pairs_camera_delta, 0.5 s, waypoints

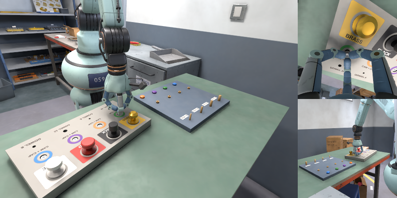R -111 44 621, -4 88 47, -68 32 -66, 9, tips 0 -13 133, 11 6 133, -10 6 133. Base. Camera 383, 4 -88 -47

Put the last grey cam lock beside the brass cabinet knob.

position x=-1 y=+7 z=+4 rotation rx=-0.1 ry=+0.0 rz=+0.0 grip=-9 thumb thumb_x=+0 thumb_y=+7 thumb_z=-5 index index_x=-9 index_y=-5 index_z=-7 middle middle_x=+9 middle_y=-5 middle_z=-7
